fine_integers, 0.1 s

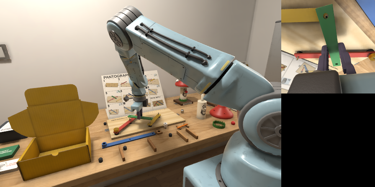R 162 -522 68, 0 0 -100, 63 78 0, 21. Base. Camera 377 144 403, -30 -91 -29, -94 33 -5
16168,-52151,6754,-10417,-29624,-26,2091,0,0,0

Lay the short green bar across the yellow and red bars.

16386,-52485,6289,-10610,-29563,-37,12,-1,-1,0
